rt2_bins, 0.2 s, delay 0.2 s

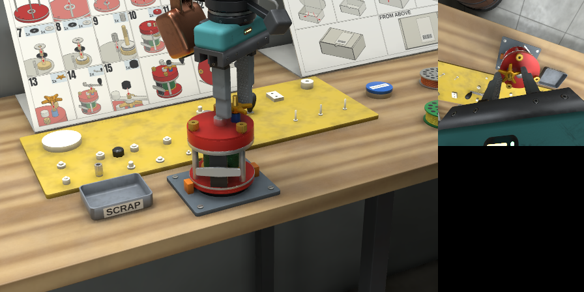R 576 281 131, 0 0 -100, -19 98 0, 41. Base. Camera -62 898 515, 66 -60 -45, -69 -73 -3

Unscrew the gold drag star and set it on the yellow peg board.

0 128 127 128 128 128 211 171 128 128 128
